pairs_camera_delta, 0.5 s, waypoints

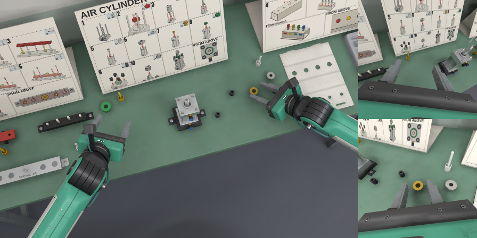R 250 -85 1421, -65 -33 69, 63 -75 23, 42. L -177 11 1236, 19 -59 78, 97 22 -7, 70. Camera 1373, 0 -30 -95

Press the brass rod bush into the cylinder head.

R: position x=-10 y=-4 z=+15 rotation rx=+0.1 ry=+0.1 rz=+0.1 | L: position x=+0 y=+0 z=+0
